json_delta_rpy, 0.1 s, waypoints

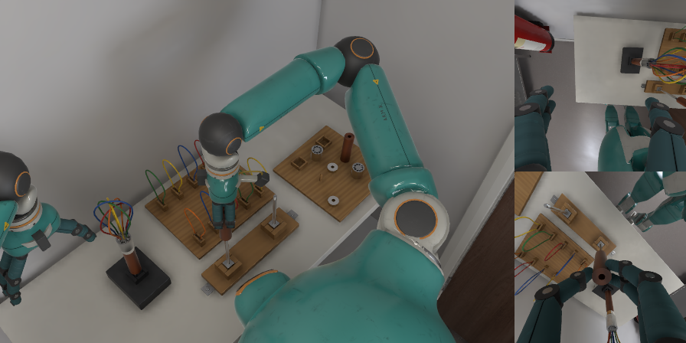R 350 -102 245, 1 1 -100, -71 70 0, 16, tips 0 -17 145, 12 15 147, -12 17 146. L 430 209 352, 2 1 -100, 0 -100 -1, 126, tips 0 75 145, 12 -74 147, -12 -74 147. Base. Camera -105 275 1155, 42 -43 -80, -72 -70 0

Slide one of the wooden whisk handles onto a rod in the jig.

{"right": {"position": {"x": 0.0, "y": 0.0, "z": -4.0}, "rotation": {"roll": -0.2, "pitch": 0.4, "yaw": -0.1}, "grip": 0.01, "thumb": {"thumb_x": 0.0, "thumb_y": 10.5, "thumb_z": -4.3}, "index": {"index_x": 0.0, "index_y": -8.8, "index_z": -3.7}, "middle": {"middle_x": 0.0, "middle_y": -6.6, "middle_z": -2.1}}, "left": {"position": {"x": 0.1, "y": 0.5, "z": -0.8}}, "base": {"forward": 0.5, "left": 0.5, "turn_left": 0.0}}
